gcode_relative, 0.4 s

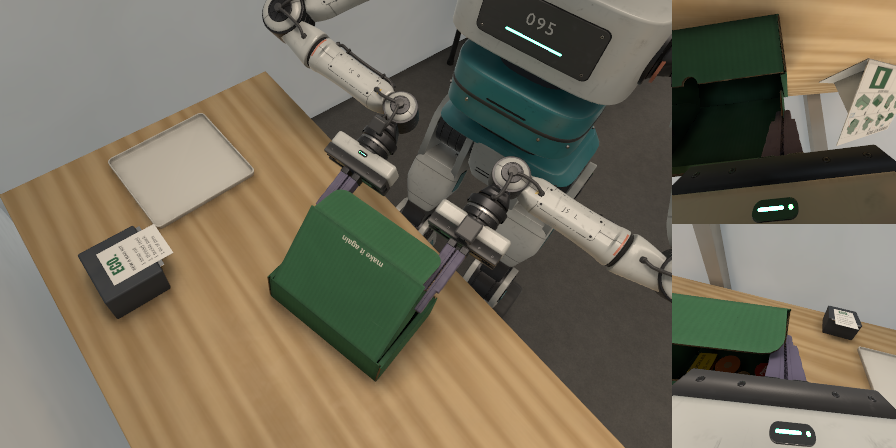R 517 -141 137, 92 -1 -39, -2 -100 -1, 2. L 518 87 139, 92 0 -38, -1 100 -1, 2. Base. Camera 903 188 947, -43 -31 -85, -64 77 4

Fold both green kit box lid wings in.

T1 G91 G1 X-0.8 Y-0.4 Z0.2 A0.0 B0.0 C0.0 S0.0
T2 G91 G1 X-0.5 Y0.5 Z0.1 A0.0 B-0.2 C0.0 S22.0
